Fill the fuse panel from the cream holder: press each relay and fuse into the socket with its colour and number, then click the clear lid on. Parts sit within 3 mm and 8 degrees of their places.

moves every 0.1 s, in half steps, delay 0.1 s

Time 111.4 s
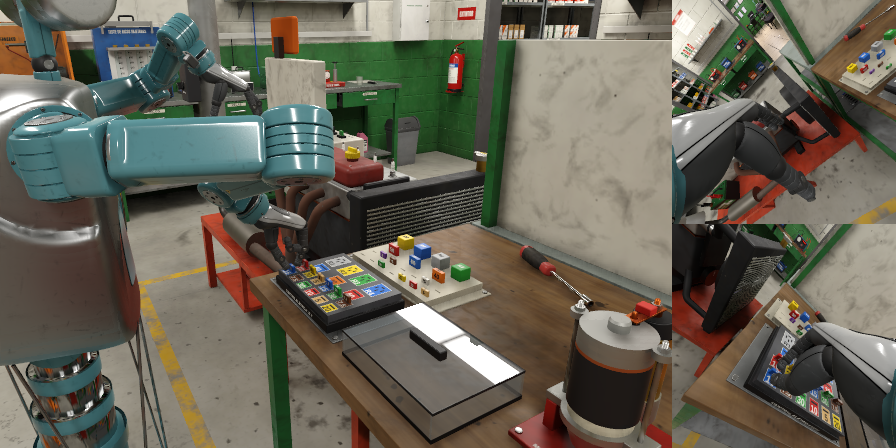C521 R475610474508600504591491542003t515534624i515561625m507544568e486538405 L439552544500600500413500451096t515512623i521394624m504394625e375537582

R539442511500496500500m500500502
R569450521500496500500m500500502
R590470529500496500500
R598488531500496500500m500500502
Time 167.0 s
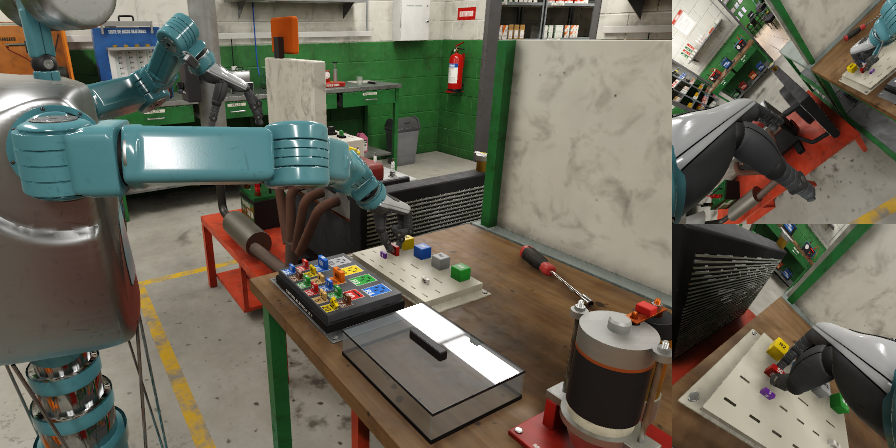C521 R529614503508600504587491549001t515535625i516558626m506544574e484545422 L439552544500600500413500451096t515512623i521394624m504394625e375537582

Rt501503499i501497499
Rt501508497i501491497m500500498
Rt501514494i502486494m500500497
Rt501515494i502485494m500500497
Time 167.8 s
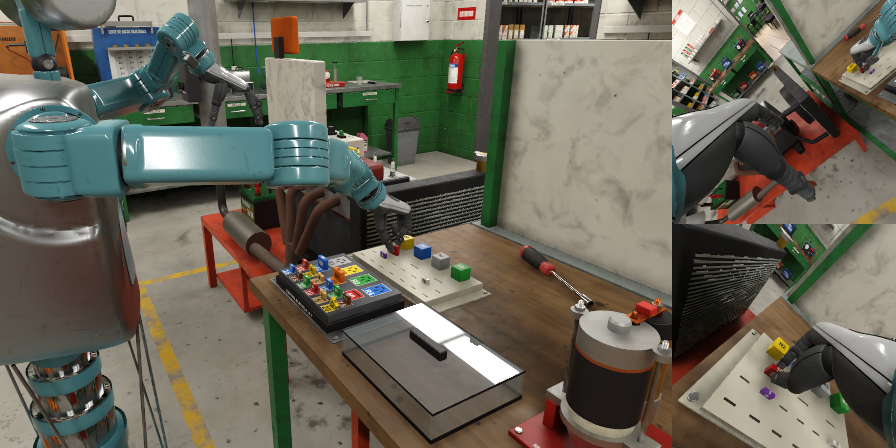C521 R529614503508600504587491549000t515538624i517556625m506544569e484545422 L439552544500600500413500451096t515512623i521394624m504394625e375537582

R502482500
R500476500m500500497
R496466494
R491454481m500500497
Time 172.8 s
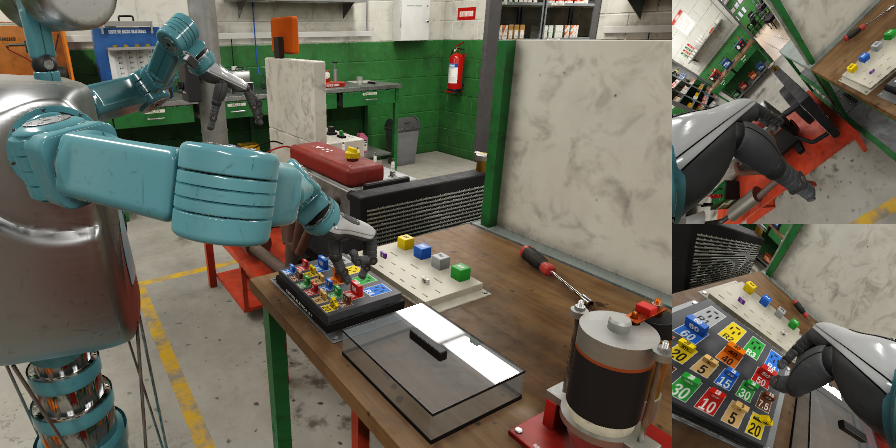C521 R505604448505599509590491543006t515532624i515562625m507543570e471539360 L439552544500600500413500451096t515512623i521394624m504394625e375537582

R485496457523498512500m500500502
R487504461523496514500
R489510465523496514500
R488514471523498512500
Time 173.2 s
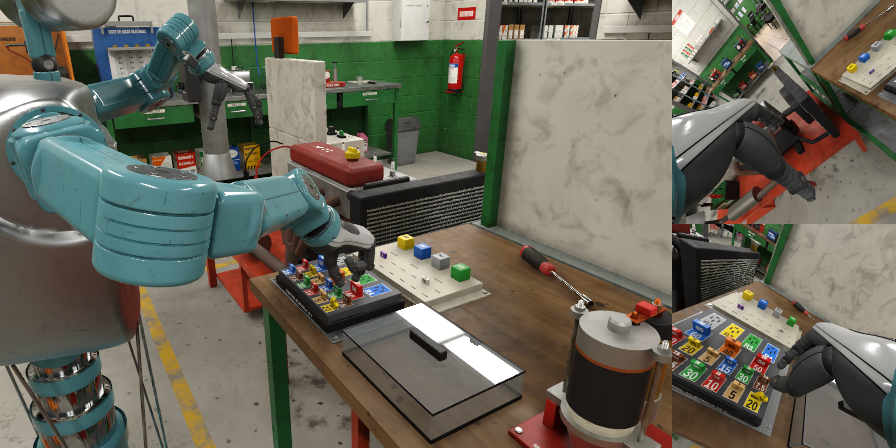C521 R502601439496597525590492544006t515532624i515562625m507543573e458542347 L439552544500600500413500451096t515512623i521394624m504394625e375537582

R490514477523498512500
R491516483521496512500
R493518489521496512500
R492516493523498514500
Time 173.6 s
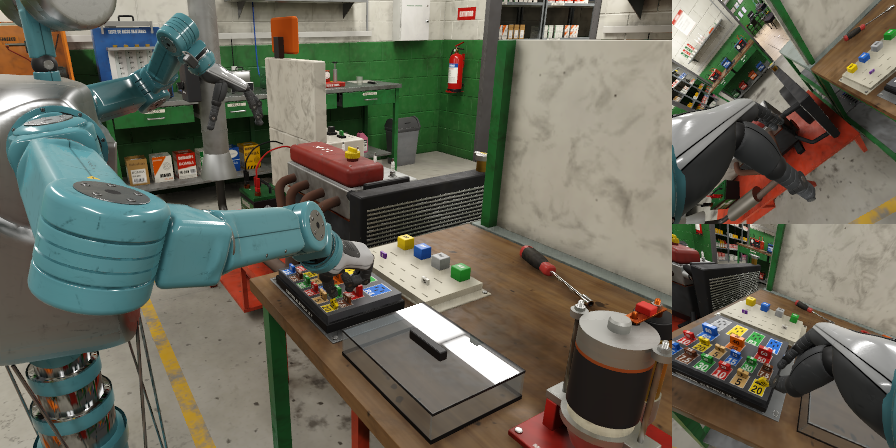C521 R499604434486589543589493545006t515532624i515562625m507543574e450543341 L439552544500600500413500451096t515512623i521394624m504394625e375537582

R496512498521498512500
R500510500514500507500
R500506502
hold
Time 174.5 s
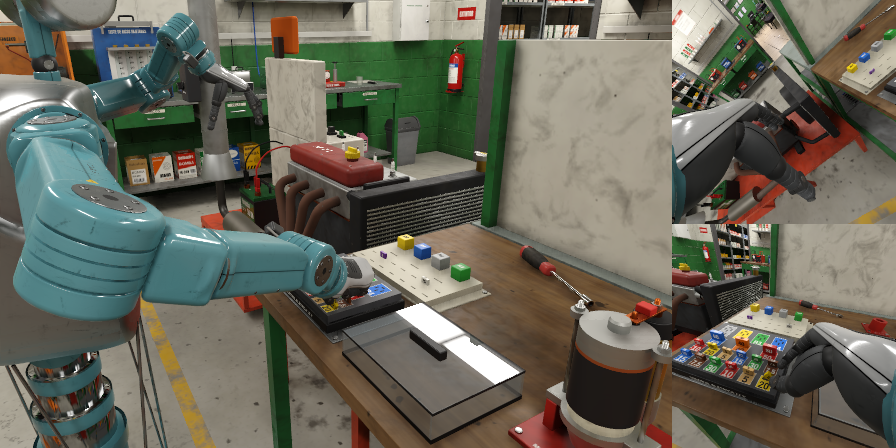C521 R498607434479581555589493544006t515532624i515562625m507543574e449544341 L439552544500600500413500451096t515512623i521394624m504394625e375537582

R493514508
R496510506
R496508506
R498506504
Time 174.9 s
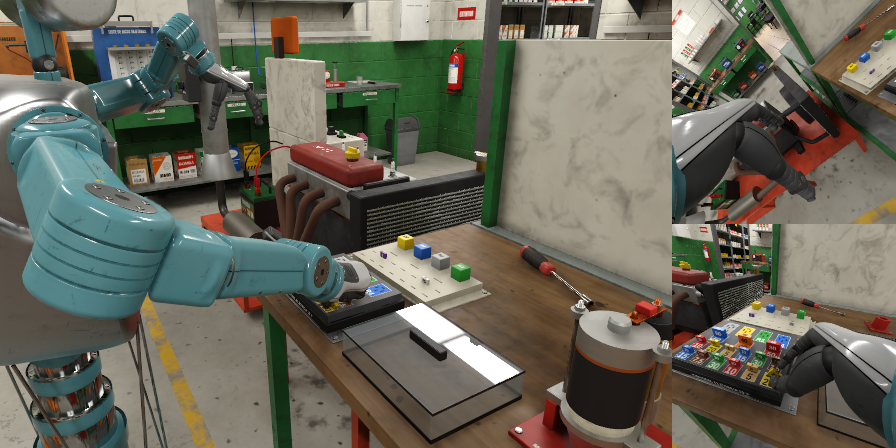C521 R497610435479581555589493544006t515532624i515562625m507543574e451544342 L439552544500600500413500451096t515512623i521394624m504394625e375537582

hold
hold
hold
Rt500505500i500496500
R502500500
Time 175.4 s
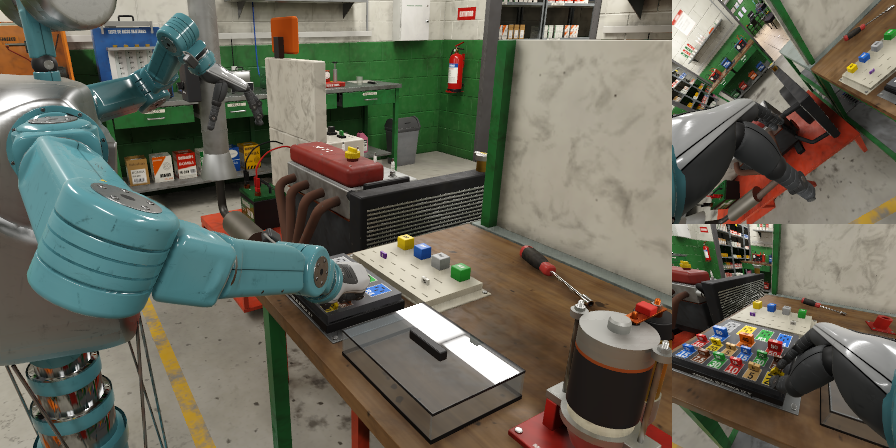C521 R496610436479581555589493544006t515532624i515562625m507543574e451544342 L439552544500600500413500451096t515512623i521394624m504394625e375537582

Rt500505500i500495500
Rt500505500i500495500
Rt500504500i500495500
Rt500505500i501495500
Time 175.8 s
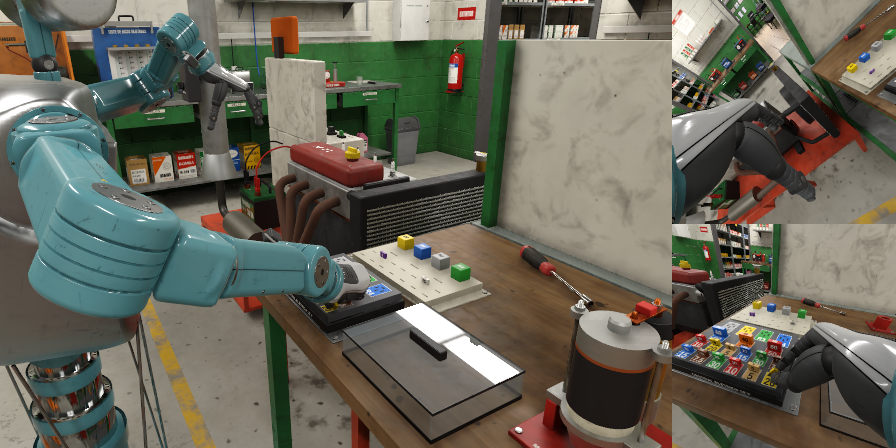C521 R497610436479581555589493544000t515538625i516556626m507543574e451544342 L439552544500600500413500451096t515512623i521394624m504394625e375537582

Rt501504498i501495498
Rt501509496i502491496m500500497
Rt501513494i502487494
Ri502488495m500500497
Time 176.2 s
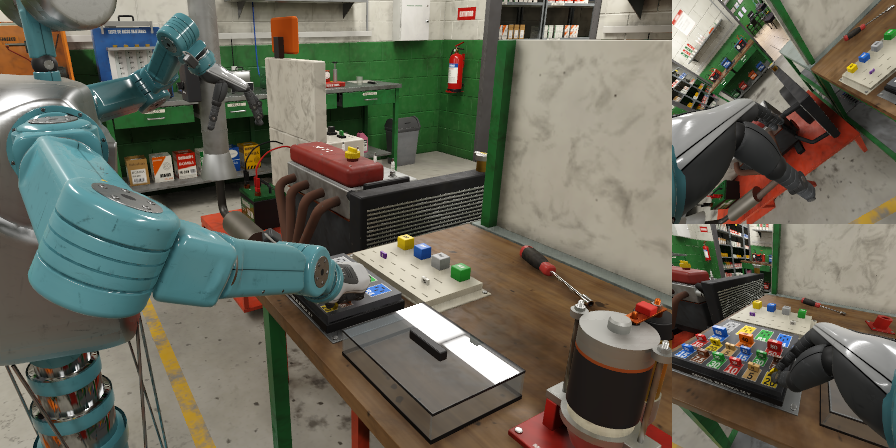C521 R497611436479581555589493544000t515539624i517555625m507543572e451544342 L439552544500600500413500451096t515512623i521394624m504394625e375537582

Rm500500497
Rt502512496m500500497
Rm500500497
hold
R500496500m500500497
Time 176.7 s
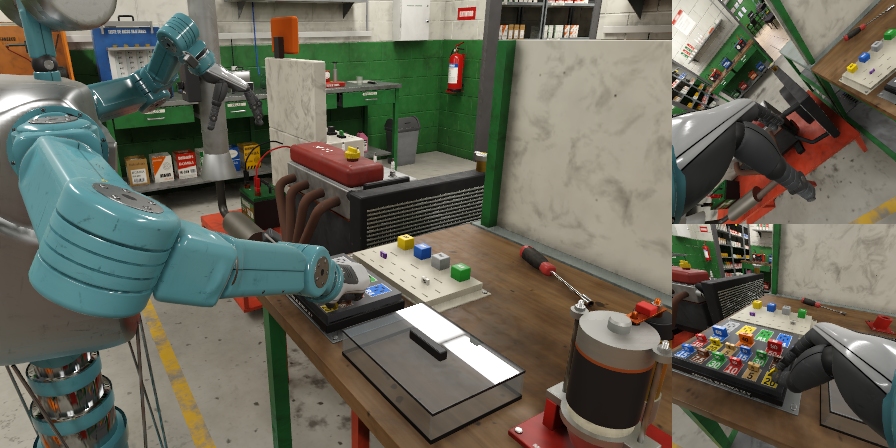C521 R497611436479581555589493544000t515539624i517554625m507543568e451544342 L439552544500600500413500451096t515512623i521394624m504394625e375537582

R500492498
R500486498498500498500
R500484498492500495500m500501497
R500486502484500493500
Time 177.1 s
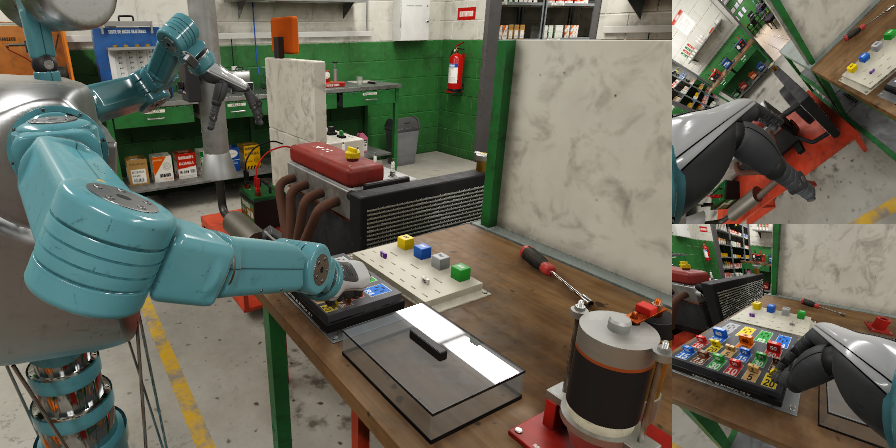C521 R497609436479581555589493544000t515539624i517554625m507543566e451544342 L439552544500600500413500451096t515512623i521394624m504394625e375537582

R498490504477502488500
R498494506473504486500
R497494510473506486500
R495494512473504486500
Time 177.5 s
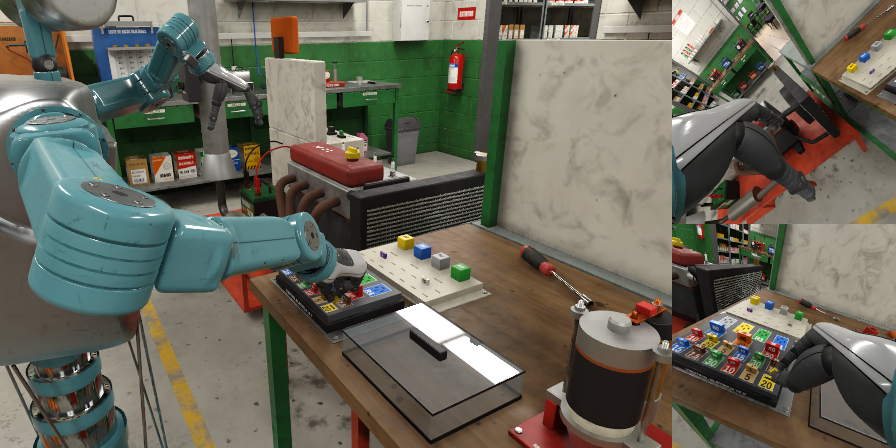C521 R497607436486590542589493544000t515539624i517554625m507545563e451543342 L439552544500600500413500451096t515512623i521394624m504394625e375537582

R493496514473504486500
R491500513473504486500
R493504512473504486500e544490535
R495504510473504486500
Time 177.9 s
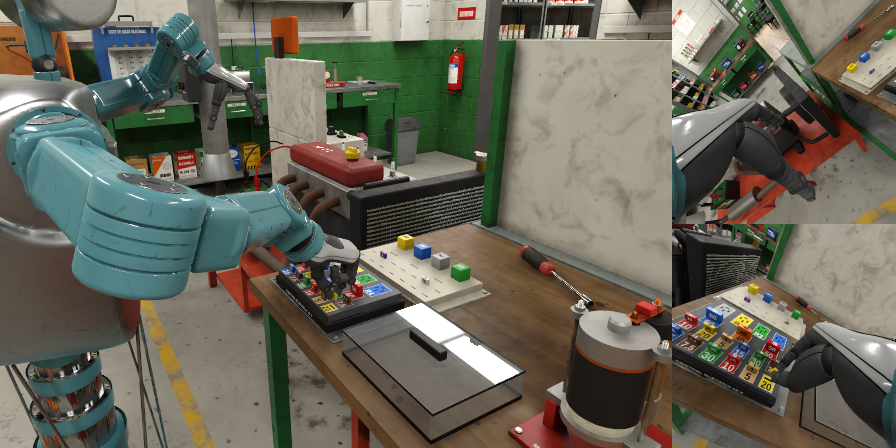C521 R496607437496597526590492543000t515539624i517554625m507545563e458543347 L439552544500600500413500451096t515512623i521394624m504394625e375537582

R497504508473504486500
R496506504479502490500
R498504502488502495500
R500502500
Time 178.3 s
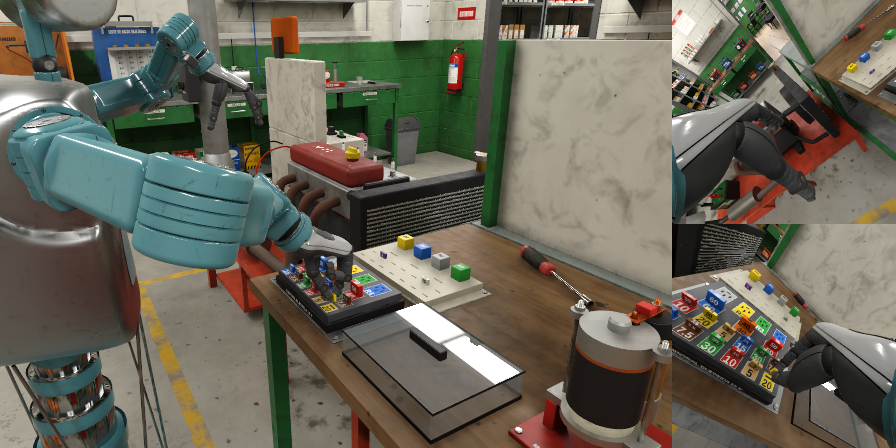C521 R495608439507600505591491542000t515539624i517554625m507545563e467541355 L439552544500600500413500451096t515512623i521394624m504394625e375537582

R500500500500500500500
hold
hold
R500504500
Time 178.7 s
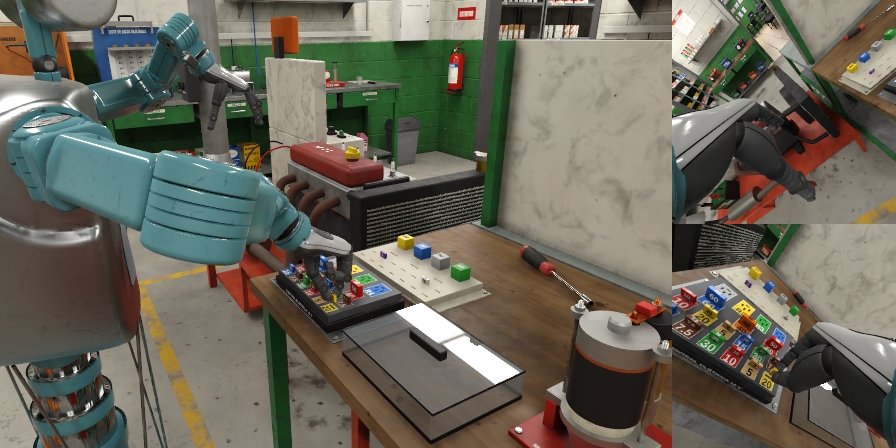C521 R495608439508600504591491541000t515539624i517554625m507545563e467541356 L439552544500600500413500451096t515512623i521394624m504394625e375537582

R500508500
R500510500t503513496
R500510500
R500510500
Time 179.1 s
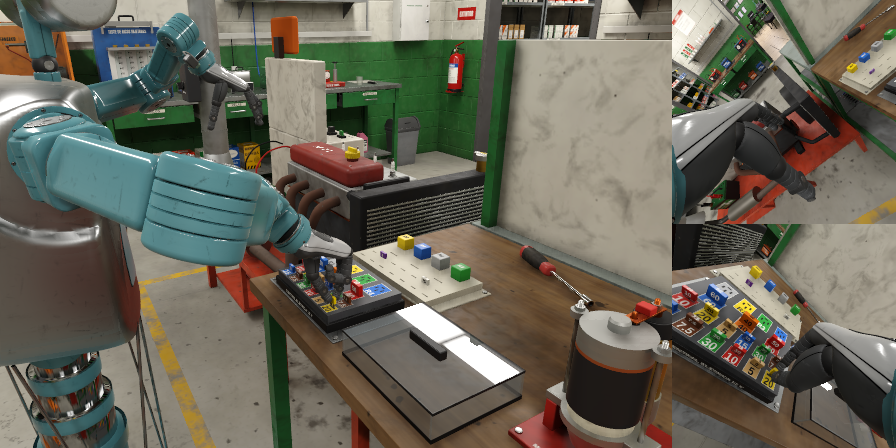C521 R495609439508600504591492541000t515539624i517554625m507545563e468541356 L439552544500600500413500451096t515512623i521394624m504394625e375537582

R500508500
R500508500
hold
R500506498
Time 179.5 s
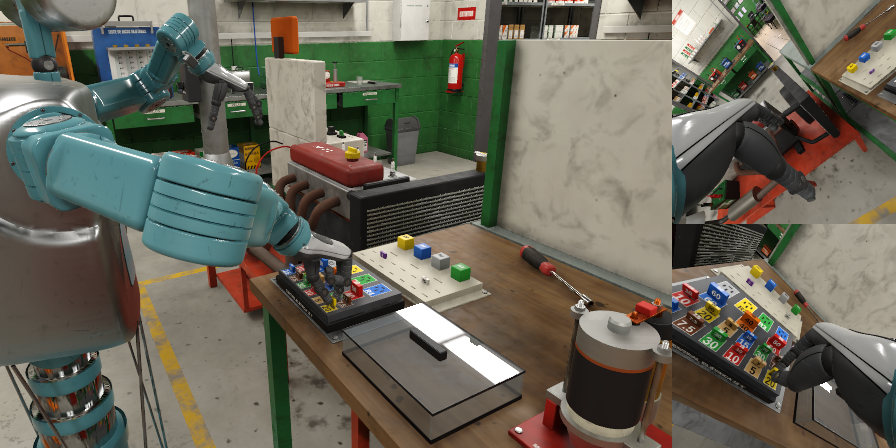C521 R495610439508600504591491541000t515540624i517554625m507545563e468541357 L439552544500600500413500451096t515512623i521394624m504394625e375537582

hold
Rt503515494i502485494
Rt505526488i505475488m500500501
R500506498t506533483i507469482
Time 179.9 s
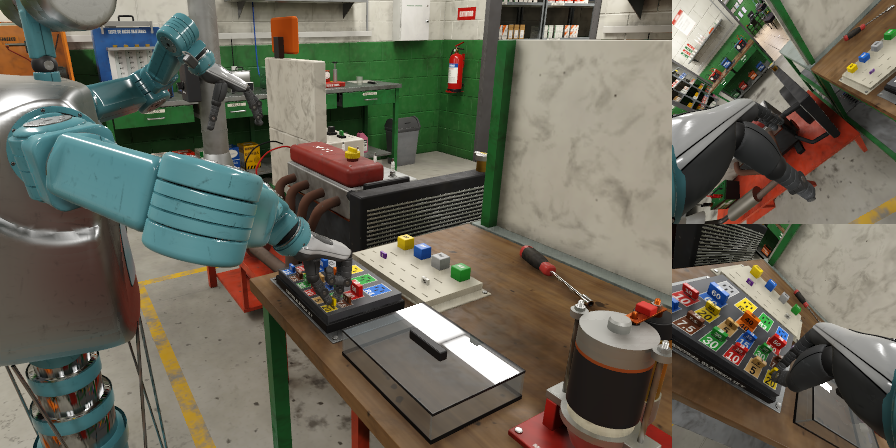C521 R495610439508600504591491541000t515540624i516554625m507545563e468541356 L439552544500600500413500451096t515512623i521394624m504394625e375537582

R500510498i507468482m500501500
R500512498
R498514496i507468481
R498516496
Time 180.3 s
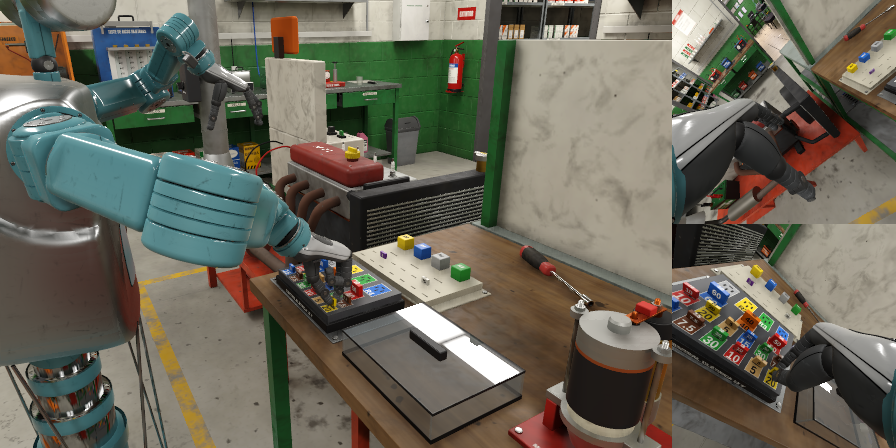C521 R495610439508600504591491541000t515541624i516554625m507545563e468542356 L439552544500600500413500451096t515512623i521394624m504394625e375537582

R498518496
R498520496
R498520494
R498520494
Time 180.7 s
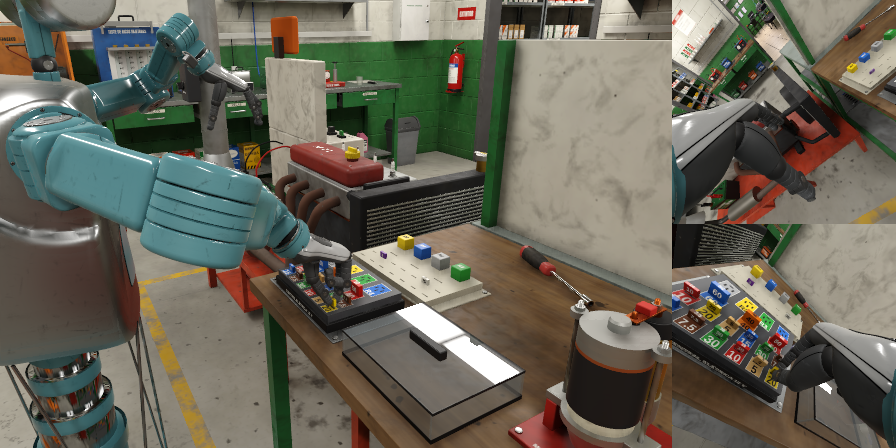C521 R495611439509600504590490541000t515541623i516554625m507545563e468542356 L438552544500600500413500451096t515512623i521394624m504394625e375537582

R498522494t505531483
hold
R498522494
hold
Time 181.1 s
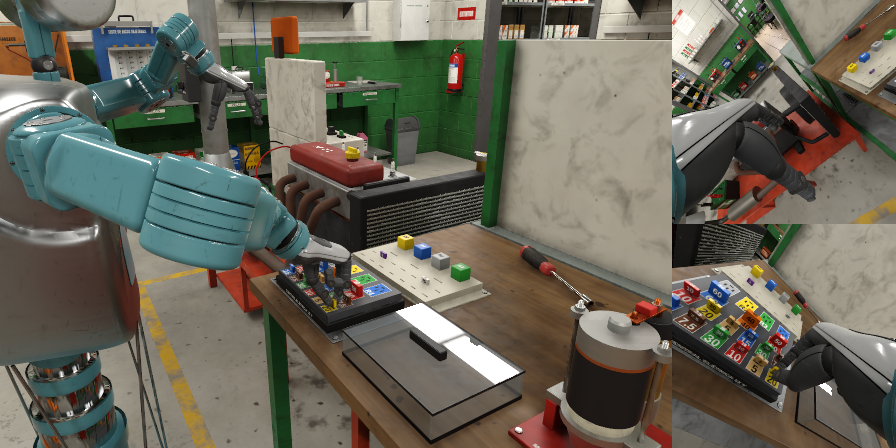C521 R495611439509599504590490542000t515542623i516555625m507545563e468542356 L438552544500600500413500451096t515512623i521394624m504394625e375537582

hold
R498510496t502516493i503482492
R500502498t500499500i500499500
R502500500i500501500
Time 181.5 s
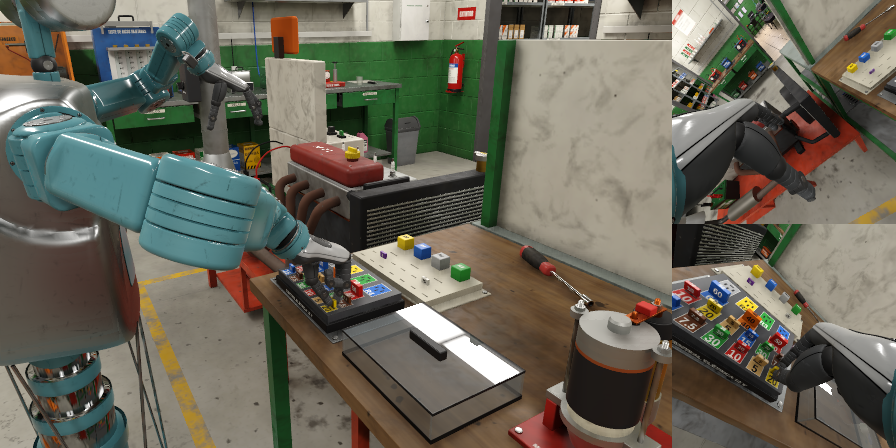C521 R495611439509600504590490541000t515542623i516555625m507545563e468542356 L439552544500600500413500451096t515512623i521394624m504394625e375537582

Rt500499500i500501500
Rt500499500i500502500
Rt500498500
R500498500t500497499i499503499
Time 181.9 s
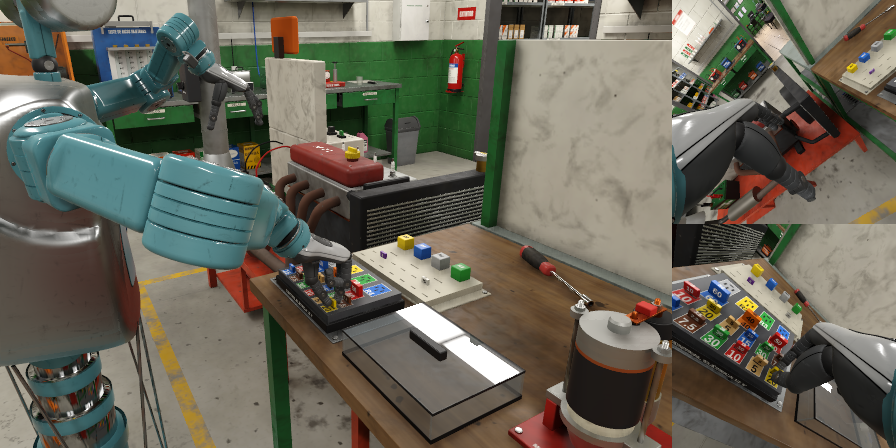C521 R495611439508600504591491541000t515539623i516557626m507545563e468542356 L439552544500600500413500451096t515512623i521394624m504394625e375537582

R500492500
R500474502t501498500i500502500m500500502
R498460504t501497501m500497504
R491460511m500499504
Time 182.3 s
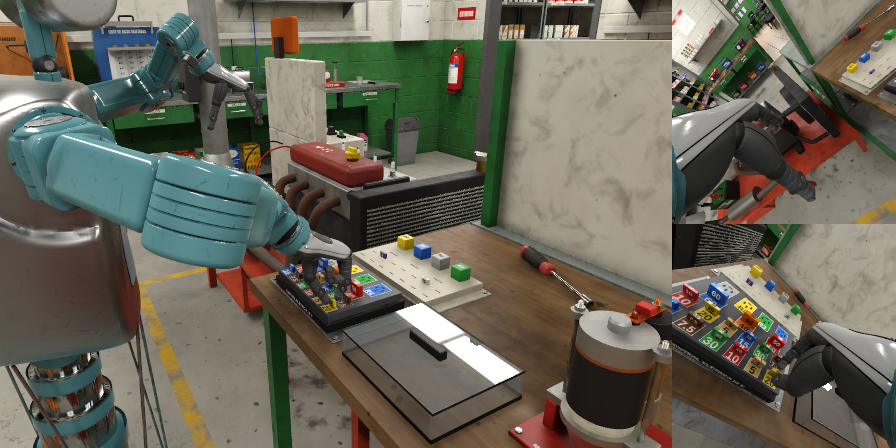C521 R495608439508600504591491541002t515536623i516560625m507545564e467541356 L439552544500600500413500451096t515512623i521394624m504394625e375537582

R489468517t500498501m499499507
R493484514
Rm500500505
R500500500
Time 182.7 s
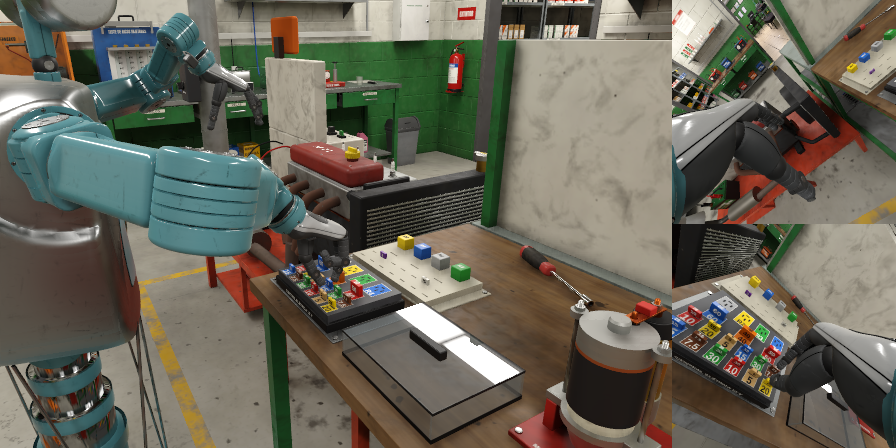C521 R493602441508600504591491541004t515533624i516561625m506543571e468539357 L439552544500600500413500451096t515512623i521394624m504394625e375537582

Rm500500502
Ri499501500
Rt514505500i499508501m499500507
Rt537521492i500539498m498510532
Rt548538477i504565486m497553551
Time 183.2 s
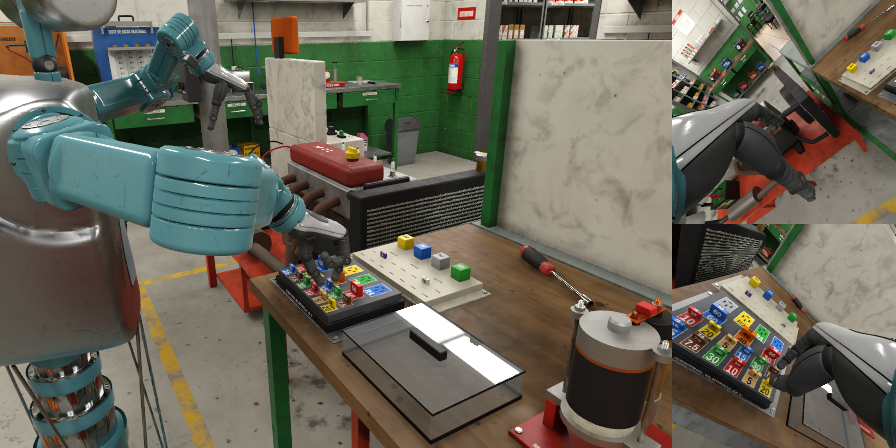C521 R493602441508600504591491541004t518534624i515562626m506543575e468539357 L439552544500600500413500451096t515512623i521394624m504394625e375537582

Rt535551462i510566475m497597529
Rt505553456i509541477m500597495
Rt491536471i507517486m502559476
Rt492516486i504507494m502512492
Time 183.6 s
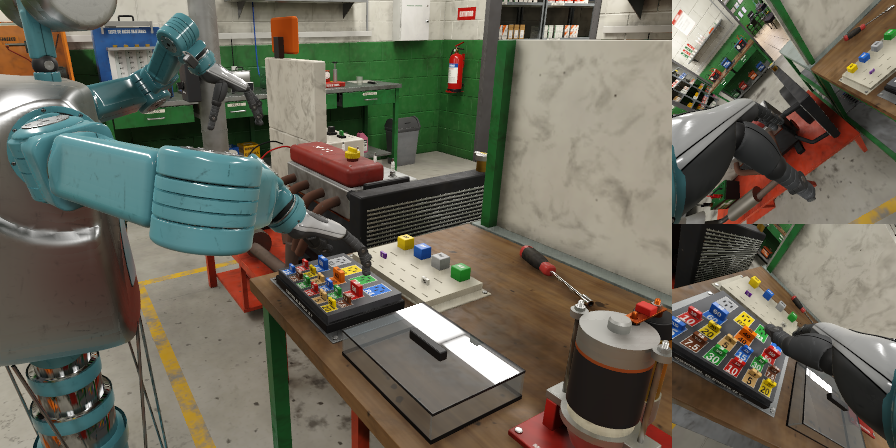C521 R493602441508600504591491541033t568585589i523634606m503632620e468539357 L439552544500600500413500451096t515512623i521394624m504394625e375537582

Rt497502499i501483512m501491506
Rt500489512i497432515m500445521
Rt493478520i494405482m500404493
Rt481469522i495427450m501409453
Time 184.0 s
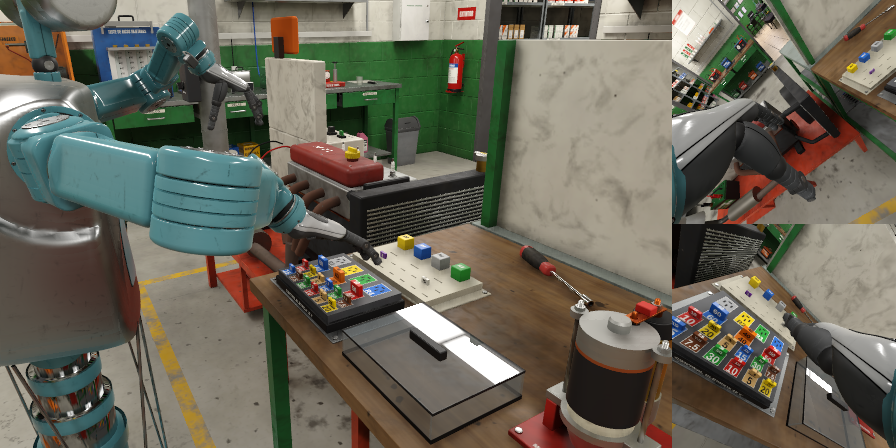C521 R493602441508600504591491541008t559599579i525614617m505630619e468539357 L439552544500600500413500451096t515512623i521394624m504394625e375537582

Rt477476515i497470451m505449439
Rt484483508m502488463
Rt492496500i500500494m499500486
Rt498497501i500500496m499500495
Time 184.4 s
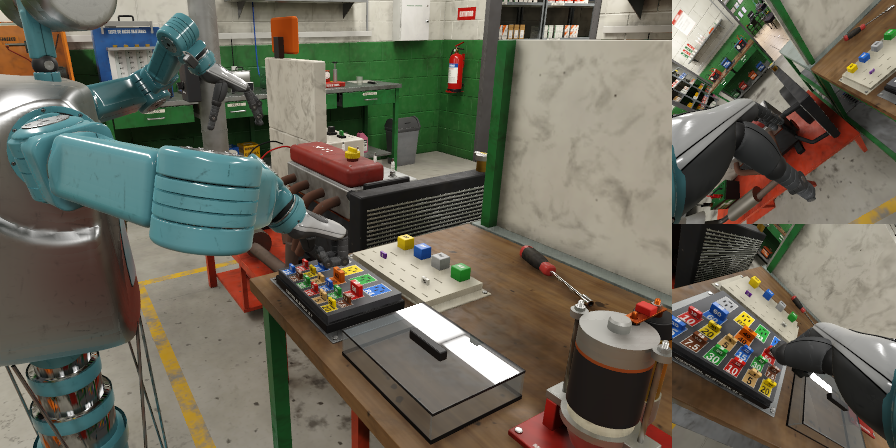C521 R493602441508600504591491541000t537569601i520542568m506540569e468539357 L439552544500600500413500451096t515512623i521394624m504394625e375537582

Rt507497502
Rt524477511
Rt518475511
Rt516471510
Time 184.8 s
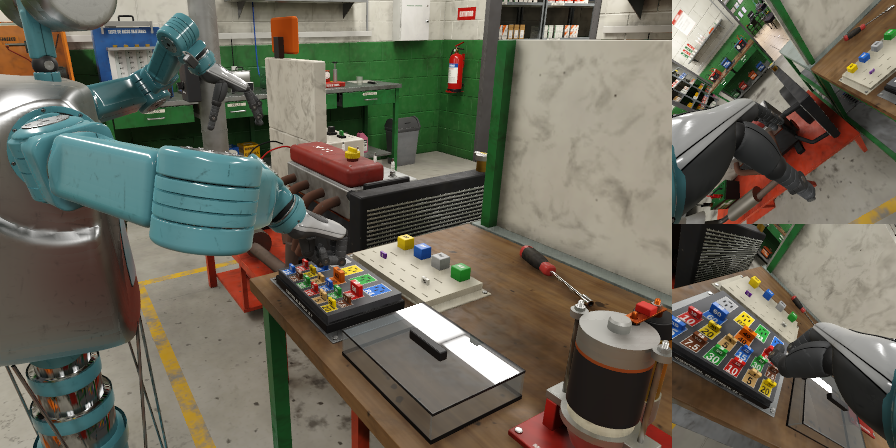C521 R493602441508600504591491541000t543562606i520542564m505540564e468539357 L439552544500600500413500451096t515512623i521394624m504394625e375537582

Rt515466504
Rt515465500
Rt514464495
Rt513464489
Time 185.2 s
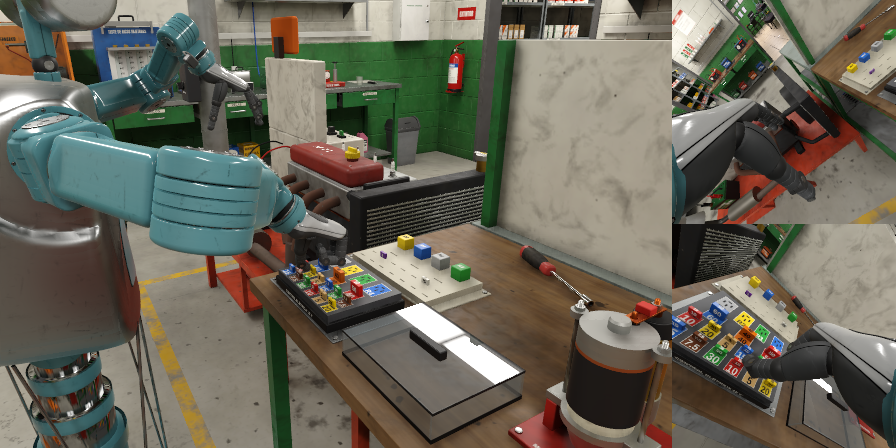C521 R493602441508600504591491541004t565522615i520542564m505540564e468539357 L439552544500600500413500451096t515512623i521394624m504394625e375537582

Rt511468485
Rt511476483
Rt510485483
Rt509493486
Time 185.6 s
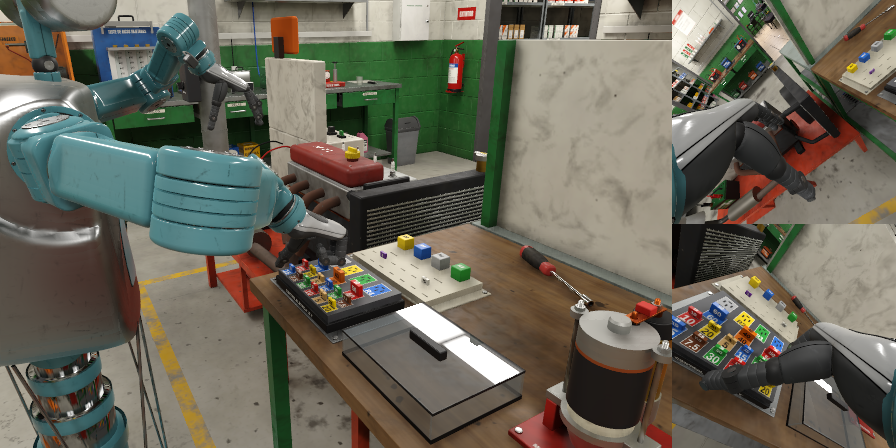C521 R493602441508600504591491541044t581482600i520542564m505540564e468539357 L439552544500600500413500451096t515512623i521394624m504394625e375537582

Rt510499488
R498500502
R493500508502498496500t506501494
R489500517505494492500t507502493e509494515
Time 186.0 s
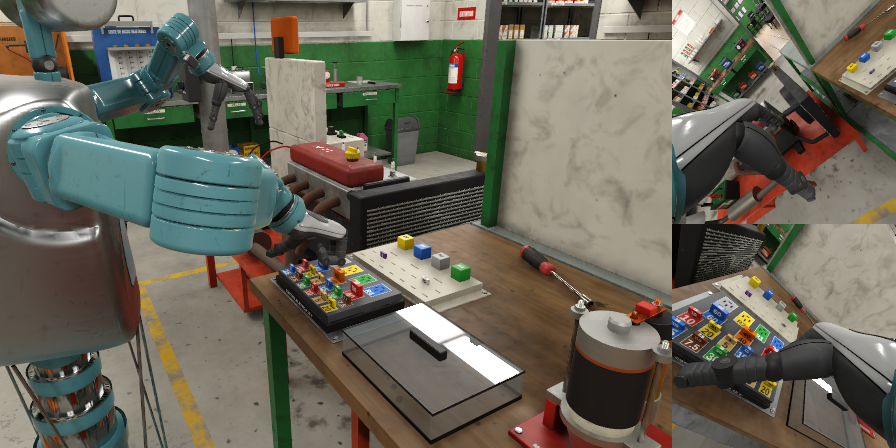C521 R493602441508600504591491541049t593476584i520542564m505540564e469539357 L439552544500600500413500451096t515512623i521394624m504394625e375537582

R479502535505494490500t508503491e524498532
R472506550505494490500t509503488e536504551
R466516560505494492500t508503487e545506571
R466520560505494492500t508504487
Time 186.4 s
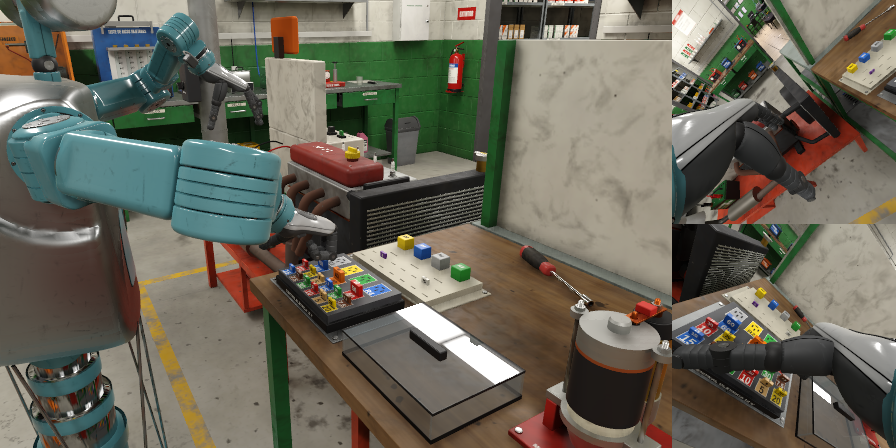C521 R489602448514599507588484545045t602481575i520542564m505540564e473539364 L439552544500600500413500451096t515512623i521394624m504394625e375537582

R471520546505496492500t507504488
R476522530504496494500t505503492e524494560
R478524524t505504491e528438586
R484520525500498498500t505505488e522378640
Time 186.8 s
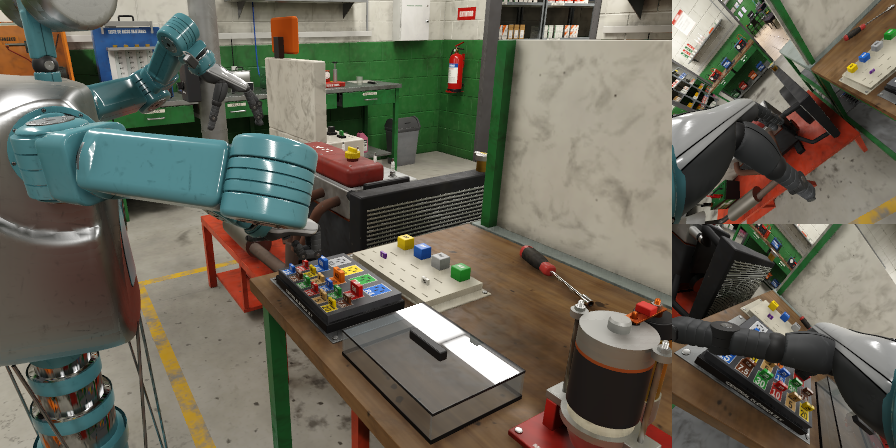C521 R483607459519598511586478547039t612487561i520542564m505540564e481540378 L439552544500600500413500451096t515512623i521394624m504394625e375537582

R497512512498500496500t505505486e505388621 Le500500500
R504502498t504505487e496442554
Rt503504491
Rt502503493
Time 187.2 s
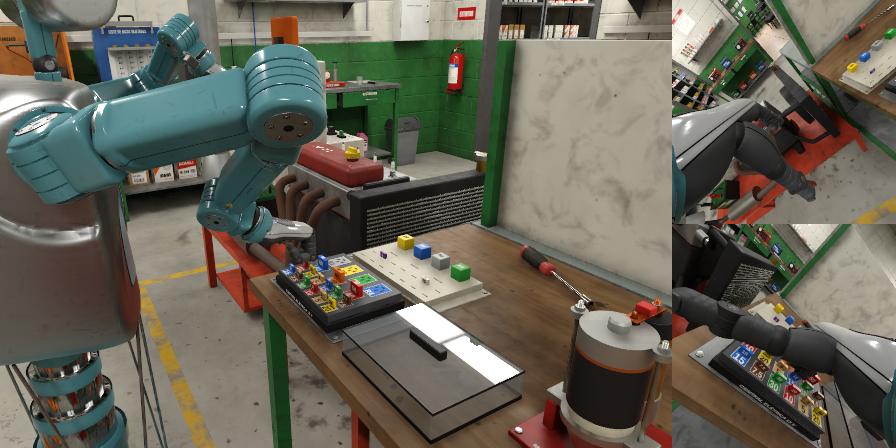C521 R481610462521597511585476548032t618493546i520542564m505540564e483521400 L439553545500600500413500451096t515512623i521394624m504394625e375537582

Rt502504493
Rt502504491
Rt502504492
R500498498498492506500e496494478
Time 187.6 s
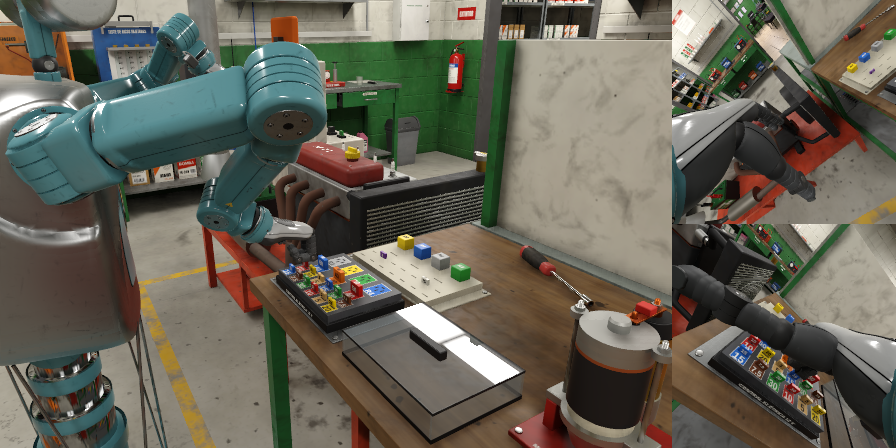C521 R481609461520597511585477548027t621498536i520542564m505540564e483521400 L439552544500600500413500451096t515512623i521394624m504394625e375537582

R500492496493478512500e488488445
R498488496491470513500e485486427
R498488496489470513500e485490435
R498492496491470511500e484496447
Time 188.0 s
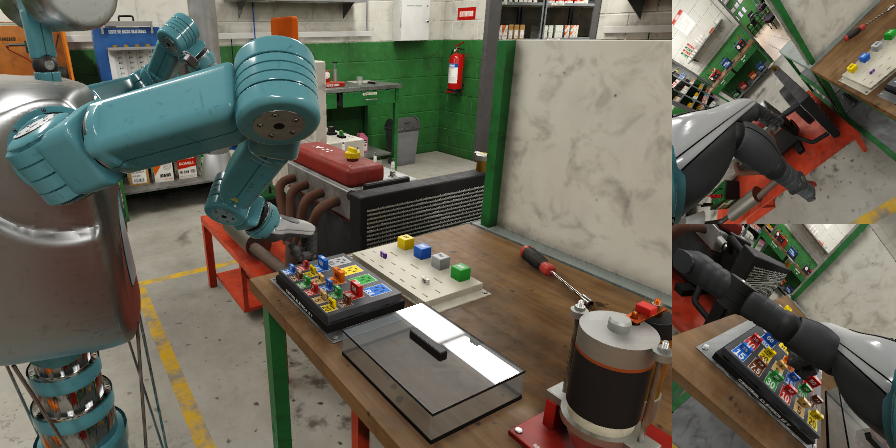C521 R481608461513599509579484559024t622502532i520542564m505540564e481519390 L439552544500600500413500451096t515512623i521394624m504394625e375537582

R500496496493470510500e486498451
R500500496496470506500e487510457
R500502496498470502500
R500510496502470498500
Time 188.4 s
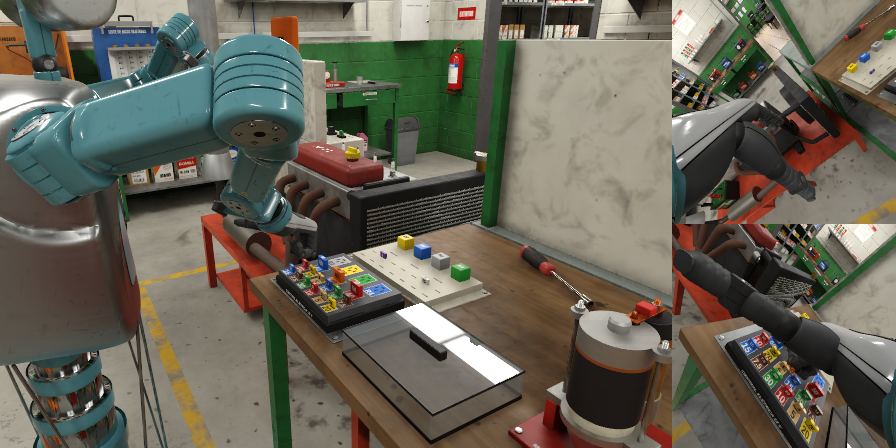C521 R480607460505600505566493574024t622502532i520542564m505540564e478519380 L439552544500600500413500451096t515512623i521394624m504394625e375537582

R500514498506470496500
R498522498508476495500e495552458
R500526500512482495500e493564459 Le498500500
R500524504514490495500e489570461
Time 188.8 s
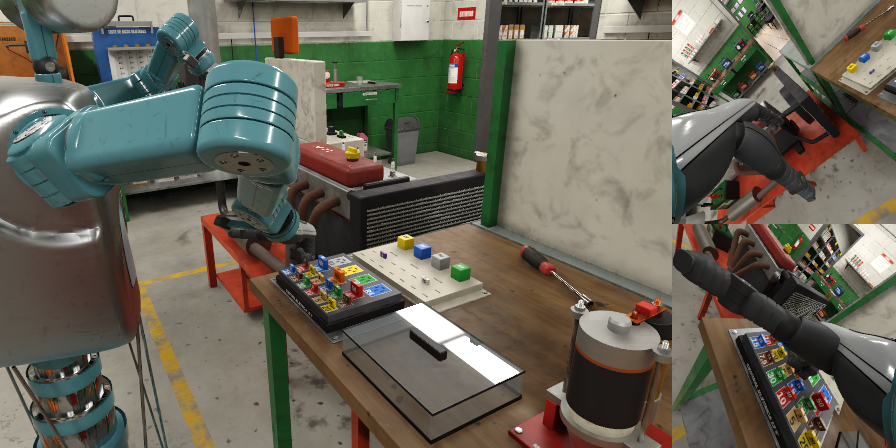C521 R480610459506599510546489588024t622502532i520542564m505540564e477526372 L439552544500600500413500451096t515512623i521394624m504394625e375537582

R498520504512496495500e485574463
R498516504510500495500e479580460
R500516500510502495500e473580464
R502510496e478550472
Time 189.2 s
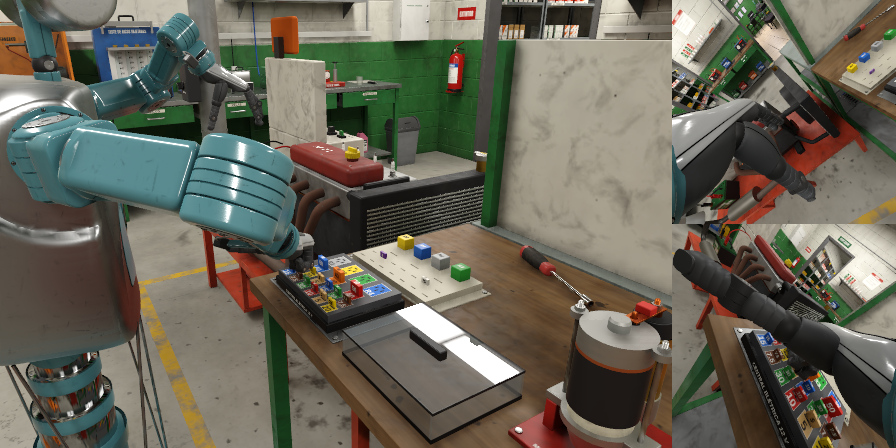C521 R480614461509598519542479589024t622502532i520542564m505540564e473542364 L439552544500600500413500451096t515512623i521394624m504394625e375537582

R502504496e489518487
hold
hold
hold
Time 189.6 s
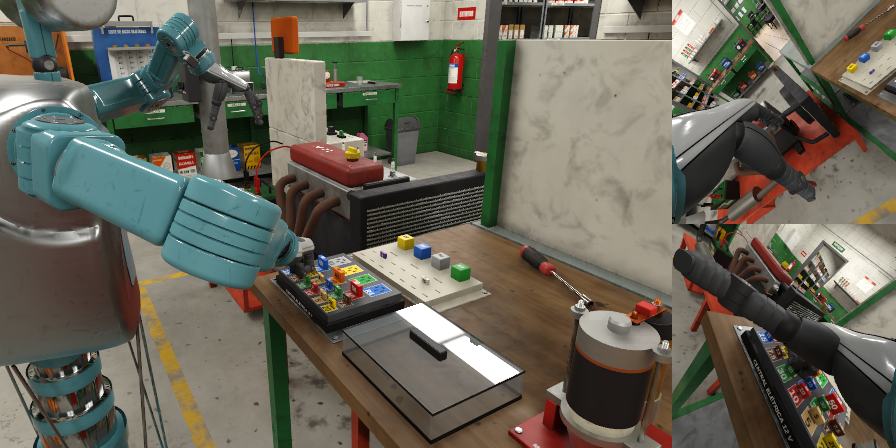C521 R480616460510597521542476588024t622502532i520542564m505540564e470548360 L439552544500600500413500451096t515512623i521394624m504394625e375537582

hold
hold
Re492516493
Re487528487
Re487528489
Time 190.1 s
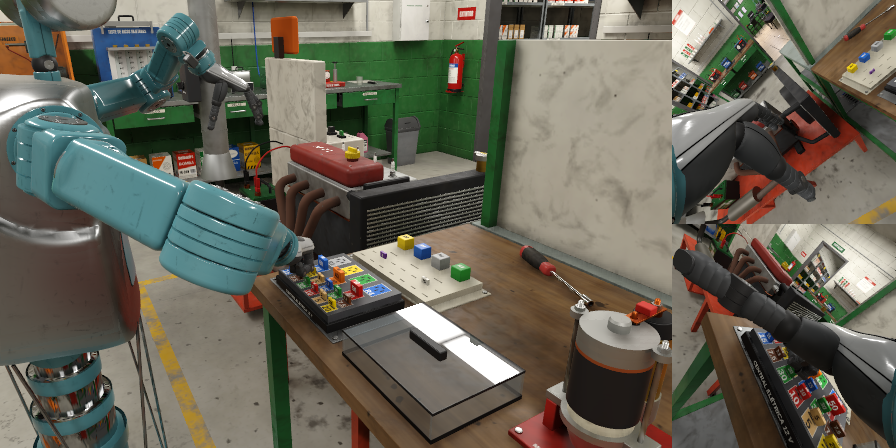C521 R480616460510597522542476588024t622502532i520542564m505540564e470550360 L439552544500600500413500451096t515512623i521394624m504394625e375537582

Re487526491
Re486528493
Re486528493
Re486528493
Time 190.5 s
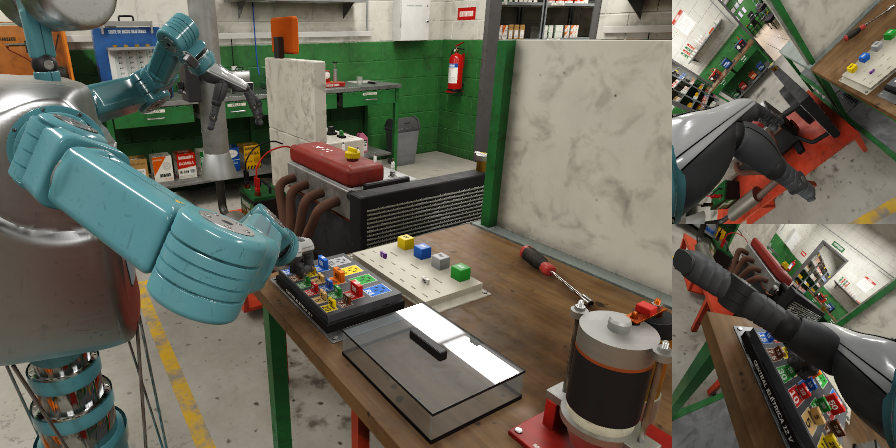C521 R480616460510597521542476588024t622502532i520542564m505540564e467556358 L439552544500600500413500451096t515512623i521394624m504394625e375537582

Re486528495
Re484528495
Re484530497
Re482532497
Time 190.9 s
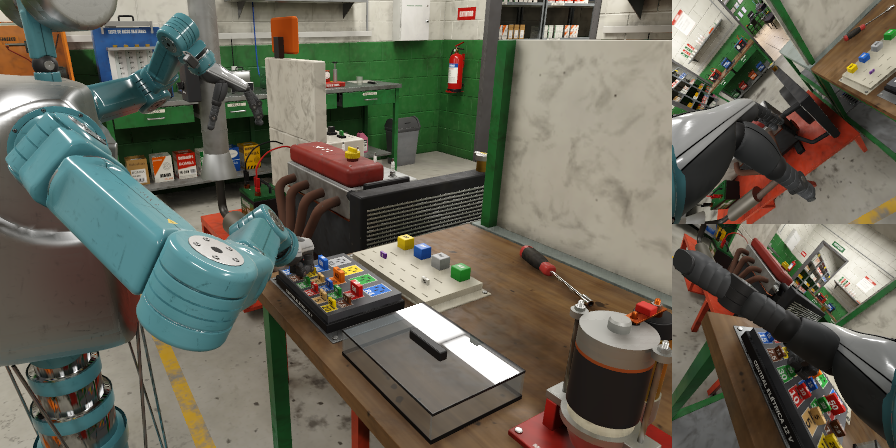C521 R480616460510597521542476588024t622502532i520542564m505540564e464562357 L439552544500600500413500451096t515512623i521394624m504394625e375537582

Re482534499
Re480534499
Re478538500
Re478536502
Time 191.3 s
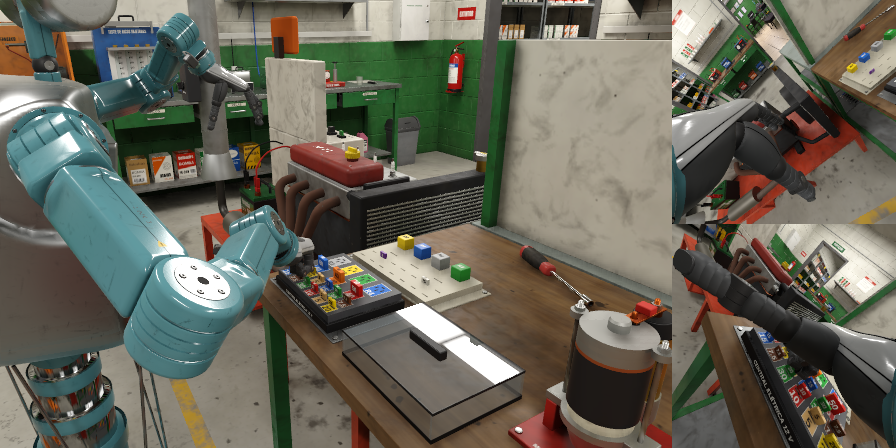C521 R480616460510597522542476588024t622502532i520542564m505540564e460569356 L439552544500600500413500451096t515512623i521394624m504394625e375537582

hold
hold
hold
R500506500
R500514500
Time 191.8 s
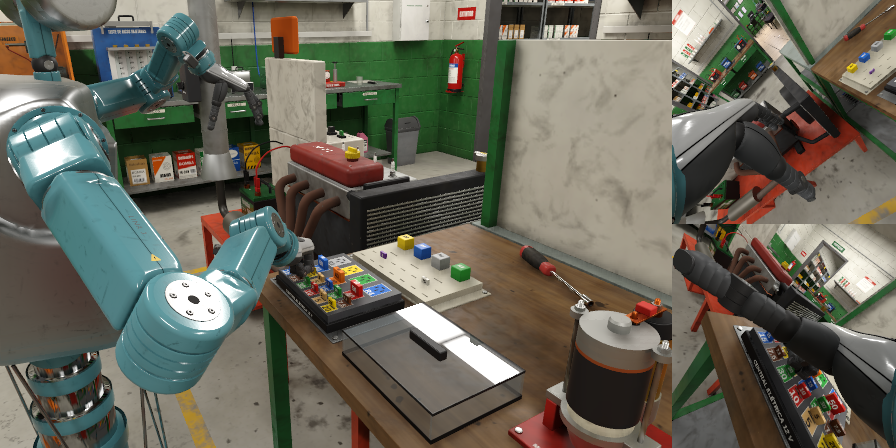C521 R480616460510597521542476588024t622502532i520542564m505540564e457573356 L439552544500600500413500451096t515512623i521394624m504394625e375537582

R498516500
R498512500
R498516498m501501500
R498520496
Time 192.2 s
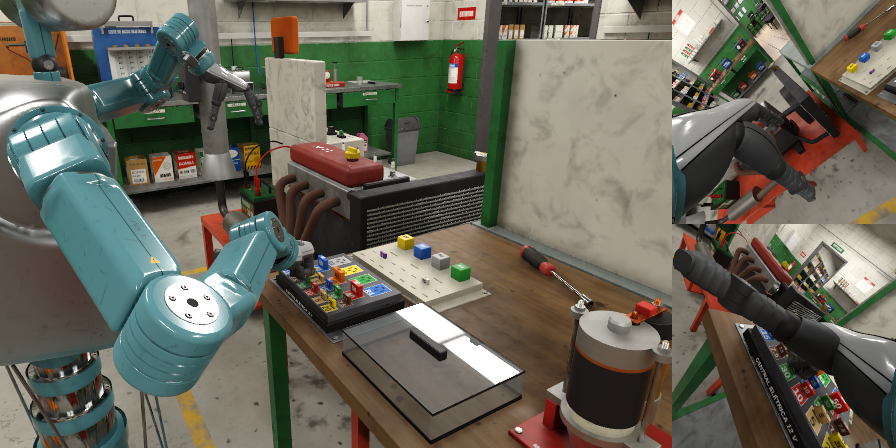C521 R480618460511597522542475587024t622502532i520542564m505540564e457574356 L439552544500600500413500451096t515512623i521394624m504394625e375537582

hold
R498520496m501499502
Rm500498502
Rm499497503
